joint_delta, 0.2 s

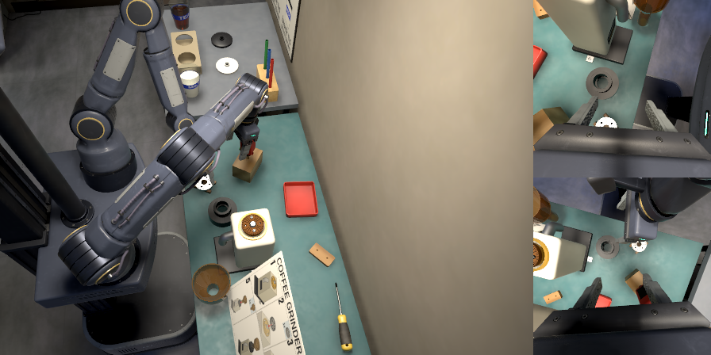R joints -32 60 14 64 -22 84 32, 443 111 270, -20 -7 -98, -34 94 0, 72. L joints -2 34 6 138 28 3 79, 313 71 148, 9 -43 -90, -98 -19 0, 84. Torso joints 575. Base. Camera 338 -600 1281, 15 50 -85, 98 -20 5

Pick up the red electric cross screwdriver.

R470567520401437492345500 L501500500500500500500500 B500500500
